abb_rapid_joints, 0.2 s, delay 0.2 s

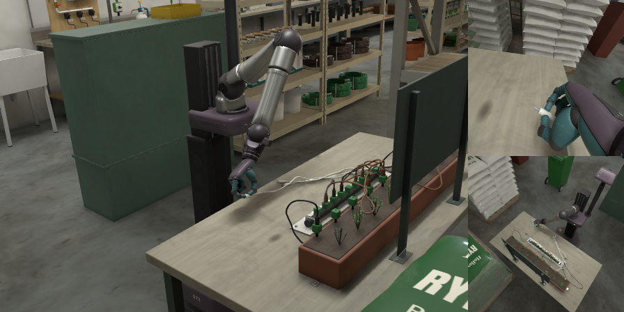R joints 1 56 -39 115 43 -9 57, 417 -347 79, 40 -15 -90, -36 -93 0, 1, tips 18 35 106, 19 57 107, 7 45 62, -10 43 55, -22 42 51. Torso joints 736. Base. Camera 1393 -1466 845, -62 68 -38, 75 66 -6
MoveAbsJ [1.0,56.1,-39.1,115.0,42.6,-9.4,57.3], vmax, fine, tool0;
g_MoveTo 1.0;
Set_thumb [18.0,35.4,105.9];
Set_index [19.3,57.5,107.3];
Set_middle [6.6,45.3,62.4];
Set_ring [-9.8,42.8,55.4];
Set_little [-22.3,41.5,50.9];
Set_torso [736.1];
Set_base [0.0,0.0,0.0];

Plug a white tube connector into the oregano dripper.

MoveAbsJ [7.6,58.3,-39.2,108.4,41.0,-6.4,56.2], vmax, fine, tool0;
g_MoveTo 0.0;
Set_thumb [18.1,41.8,102.9];
Set_index [20.4,49.5,102.4];
Set_ring [-10.1,43.1,56.2];
Set_little [-22.0,41.5,51.1];
